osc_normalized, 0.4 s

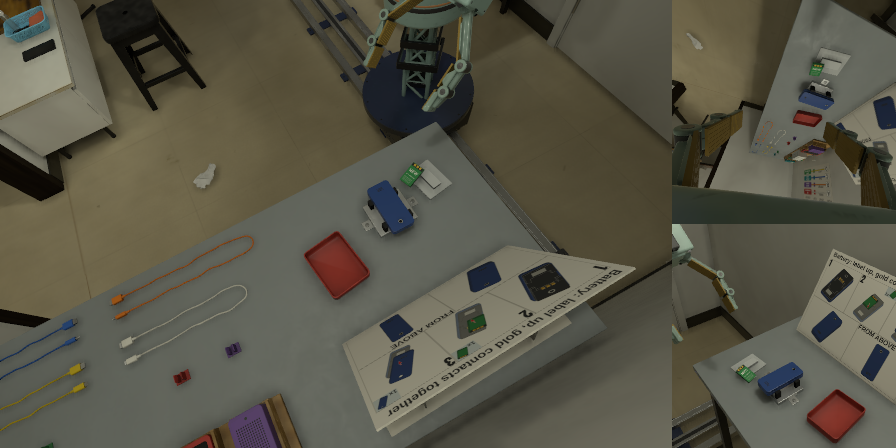R 687 48 998, 56 -38 -74, 55 84 -2, 152. Base. Camera 1228 150 1569, -35 -22 -91, -28 95 -13

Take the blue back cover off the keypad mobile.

[0.175, 0.010, -0.143, 0.146, 0.078, -0.515, -0.02, 0.000, 0.000, 0.000]
